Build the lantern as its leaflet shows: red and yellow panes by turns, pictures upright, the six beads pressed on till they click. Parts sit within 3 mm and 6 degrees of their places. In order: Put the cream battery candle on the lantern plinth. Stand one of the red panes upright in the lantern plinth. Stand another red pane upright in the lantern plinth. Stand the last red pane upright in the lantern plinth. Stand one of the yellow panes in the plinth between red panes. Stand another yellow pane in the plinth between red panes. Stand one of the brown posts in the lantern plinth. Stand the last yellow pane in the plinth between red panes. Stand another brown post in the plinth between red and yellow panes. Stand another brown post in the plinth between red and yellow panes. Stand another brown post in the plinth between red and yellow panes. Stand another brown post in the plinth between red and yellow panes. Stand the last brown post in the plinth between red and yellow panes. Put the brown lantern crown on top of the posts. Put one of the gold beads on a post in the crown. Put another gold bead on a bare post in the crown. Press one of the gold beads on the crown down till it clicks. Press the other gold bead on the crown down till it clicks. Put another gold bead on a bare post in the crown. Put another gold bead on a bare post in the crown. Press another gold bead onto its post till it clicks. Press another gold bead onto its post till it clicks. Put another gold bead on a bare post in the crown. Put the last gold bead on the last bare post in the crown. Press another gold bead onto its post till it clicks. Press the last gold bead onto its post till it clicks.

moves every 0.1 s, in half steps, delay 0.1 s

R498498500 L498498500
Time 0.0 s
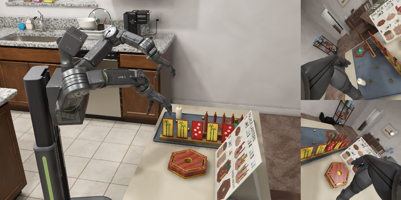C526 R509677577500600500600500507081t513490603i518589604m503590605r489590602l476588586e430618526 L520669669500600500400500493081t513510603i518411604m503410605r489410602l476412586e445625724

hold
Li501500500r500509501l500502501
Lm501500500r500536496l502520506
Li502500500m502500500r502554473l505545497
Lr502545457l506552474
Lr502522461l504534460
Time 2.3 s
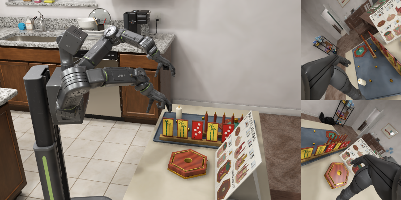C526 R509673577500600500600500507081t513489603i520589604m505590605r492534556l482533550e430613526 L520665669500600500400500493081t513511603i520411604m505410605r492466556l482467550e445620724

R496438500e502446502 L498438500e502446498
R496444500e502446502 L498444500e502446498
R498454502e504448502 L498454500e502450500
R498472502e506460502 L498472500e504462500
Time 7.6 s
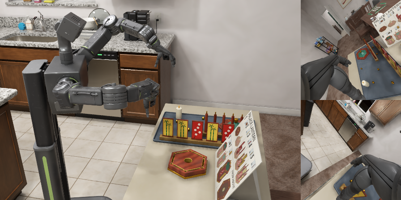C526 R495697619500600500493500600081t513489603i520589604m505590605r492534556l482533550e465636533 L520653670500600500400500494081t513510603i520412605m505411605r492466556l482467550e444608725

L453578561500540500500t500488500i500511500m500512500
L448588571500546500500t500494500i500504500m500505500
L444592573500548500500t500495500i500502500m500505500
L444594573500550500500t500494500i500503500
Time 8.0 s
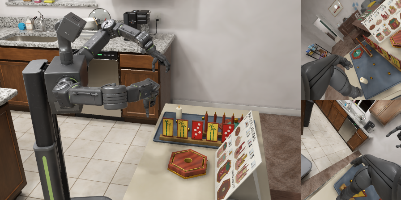C526 R495697619500600500493500600081t513489603i520589604m505590605r492534556l482533550e465636533 L513665679500600500401500515060t513497604i520426605m505424605r492466556l482467550e438618738

L444594571500550500500t500485500i500508500m500508500r500500498l500500499e433580568
L444594571500548500500t500498500i500501500m500501500r501500500l501500500
L445592569500548502500t500503500i500498500r500500501
L445592569500548502500m500498500r500500501l500500501
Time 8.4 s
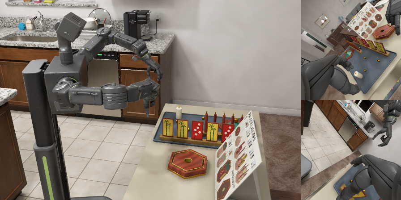C526 R495697619500600500493500600081t513489603i520589604m505590605r492534556l482533550e465636533 L503683693501600500411501546047t513489605i520430606m505429605r492466555l482467550e423636753

L447590567500548500500
L455576558500540500500t500501500
L464558544500530500500
L479532525500518500500
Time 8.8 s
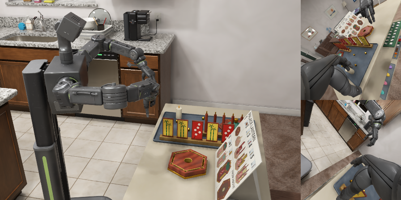C526 R495697619500600500493500600081t513489603i520589604m505590605r492534556l482533550e465636533 L495697703501600500425501566054t513494605i520428606m505427605r492466556l482467550e415644757

hold
L496502502
hold
hold
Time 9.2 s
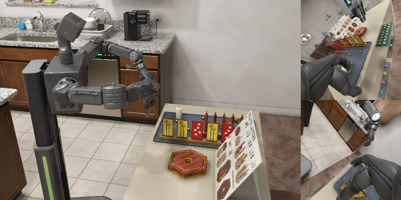C526 R495697619500600500493500600081t513489603i520589604m505590605r492534556l482533550e465636533 L493701707501600499430501572054t513494605i520428606m505427605r492466556l482467550e412647758

L498498498
hold
L498498496
hold
L496498496
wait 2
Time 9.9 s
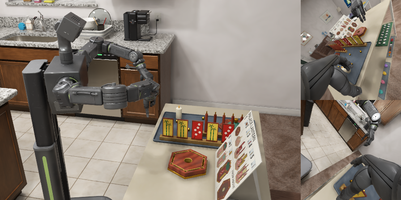C526 R495697619500600500493500600081t513489603i520589604m505590605r492534556l482533550e465636533 L492701706501600500430501572054t513494605i520428606m505427605r492466556l482467550e412647758

hold
B501500499
B507504493
B517510481
B529516467
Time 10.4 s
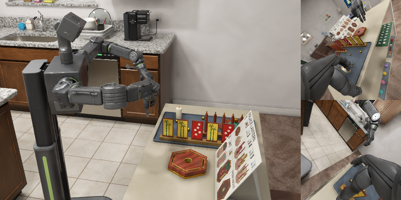C526 R495697619500600500494500600081t513489603i520589604m505590605r492534556l482533550e465636533 L493701706501600500431501572054t513494605i520428606m505427605r492466556l482467550e414647758

B540521456
B548524449
B551526445
L500498498 B550525446
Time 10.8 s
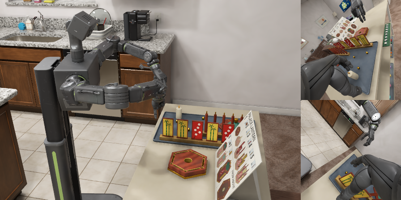C526 R509697615500600500506500600081t513489603i520589604m505590605r492534556l482533550e469636533 L517701701501600499440501580054t513494605i520428606m505427605r492466556l482467550e445646763

B545523450
B537519459
B526514470
B514508484
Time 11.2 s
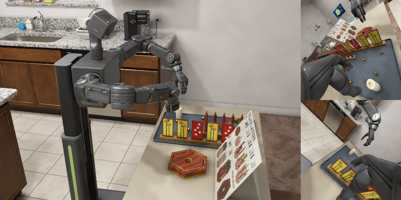C526 R526698607499600500521500598081t513489603i520589604m505590605r492534556l482533550e472636531 L548701691500600499453501588054t513494605i520428606m505427605r492466556l482467550e486647763

hold
R491496499499500498500
hold
hold
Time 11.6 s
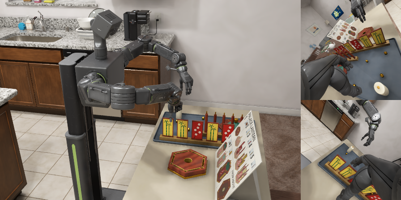C526 R527697606500600500523500597081t513489603i520589604m505590605r492534556l482533550e472636531 L550701689500600499455501589054t513494605i520428606m505427605r492466556l482467550e489647763

hold
hold
hold
hold
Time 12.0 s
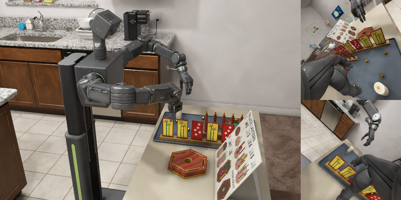C526 R527697606500600500523500597081t513489603i520589604m505590605r492534556l482533550e473636532 L551701689500600499455501589054t513494605i520428606m505427605r492466556l482467550e489647763

R511504507t500503501i500494501m500497500 L488516502
R531510514t500509501i500488501m500491500 L481540505
R561520527t500512501i500486501m500488500 L469574509
R582526538t500511500i500488500m500488500 L462594512
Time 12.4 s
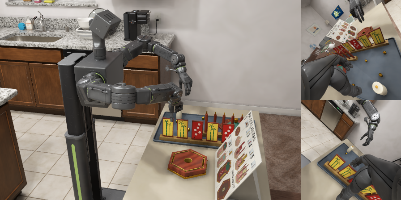C526 R529698606500600500523500597080t513492604i520583605m505586605r492534556l482533550e475637533 L549704690500600499454501589054t513494605i520428606m505427605r492466556l482467550e488647763

R598530545t500511500i500489500m500488500e577530570 L462590512
R603532549t500512500i500489500m500488500e579534582 L467570510
R603532549t500514500i500489500m500488500e575538588 L479540506500502500500
R598530545t500512500i500495500m500488500e567542588
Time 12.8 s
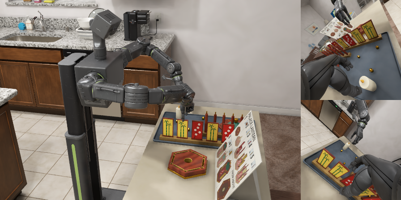C526 R547704614499600500522500597046t513509605i520566606m505569605r492534556l482533550e490643548 L543720692500600499455501589054t513494605i520427606m505427605r492466556l482467550e485652765

R580524537t500509500i500494500m500495500
R556518526t500503500m500495500
R531510514t500499500i500499500m500499500
Rt501508498i500495499m500493499r500500499l501500499
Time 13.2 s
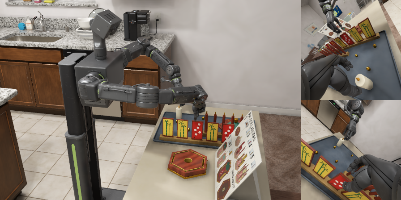C526 R560708620499600500523500597029t513519605i520560606m505561605r492534556l482533550e497648557 L543721692500600499455501589054t513494605i520427606m505427605r492466556l482467550e485652765

Rt500502500i500499500m500499500r500499500l501500500
Rt500507499i500496499m500497499r500500499l500500499
Rt499497501i500502500m500502500r500500501l500500501
hold
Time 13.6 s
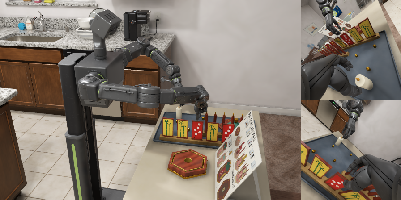C526 R561708621500600500523500597021t513523604i520556605m505557605r492534555l482533550e498649559 L542721692500600499455501589054t513494605i520427606m505427605r492466556l482467550e485652765

R497498499
hold
R497496497l500500499
hold
R499498496
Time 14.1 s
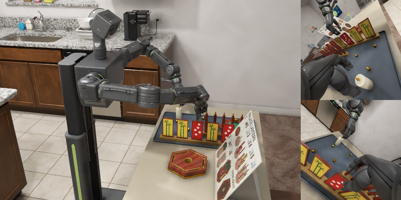C526 R562708621500600500523500597026t512520605i520559605m505559605r492534556l482533550e497649559 L542721692500600499455501589054t513494605i520427606m505427605r492466556l482467550e485652765

hold
hold
hold
R497512499 L499514496502498499500e509504497
R497524499e503512503 L501530497503498501500e516508492
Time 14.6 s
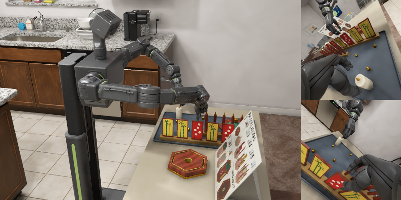C526 R562708621500600500523500597027t512520605i520559605m505559605r492534556l482533550e498649559 L542721692500600499455501589054t513494605i520427606m505427605r492466556l482467550e486652764

R497538499 L501546497e519512489
R497542499 L499550498e519514489
R497542499 L497550499
R497536499 L497542499
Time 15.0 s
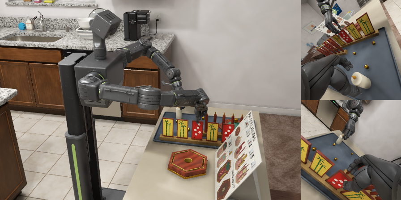C526 R562714621500600500523500597027t512520605i520559605m505559605r492534556l482533550e498651560 L543728692499600501455499589054t513494605i520427606m505427605r492466556l482467550e488654763

R496524500 L497526497
hold
L497502499
hold
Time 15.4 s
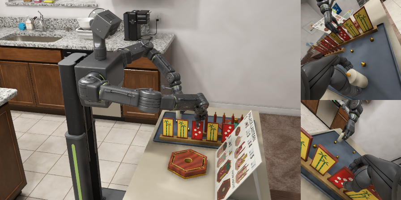C526 R562719621500600500523500597027t512520605i520559605m505559605r492534556l482533550e498655560 L543733692500600501455499589054t513494605i520427606m505427605r492466556l482467550e490655762

hold
Lt501494500i498506500m498506500
Lt502488500i498513500m498513500
hold
Lt501492500
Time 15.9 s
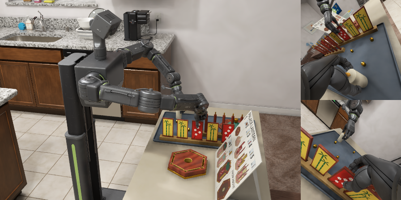C526 R562719621500600500523500597027t512520605i520559605m505559605r492534556l482533550e498655560 L543733692500600501455499589044t513489605i518433606m504432605r492466556l482467550e490655762

hold
Lt500495500
Lt500493499i499504499
Lt500491499i499505499m500501500
Lt500490497i499506498m500502499
